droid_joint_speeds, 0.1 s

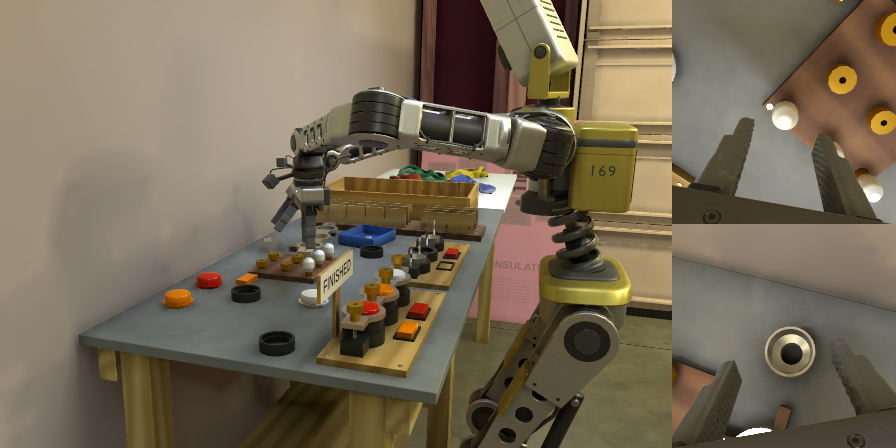R joints 89 18 -104 60 -94 41 19, 672 -62 72, 53 30 -80, 48 -88 -1, 71. L joints 103 30 -111 83 -77 77 79, 508 151 93, 0 0 -100, 49 -87 0, 47. Torso joints 409. Base. Camera 65 1339 417, 30 -93 -22, -95 -31 0

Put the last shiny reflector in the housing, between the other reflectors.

[-0.12, -0.11, 0.02, -0.23, 0.04, -0.06, -0.14, 0.36, 0.00, 0.00, 0.00, -0.01, 0.00, 0.00, 0.00, 0.57, 0.000, 0.000, 0.000, 0.00]
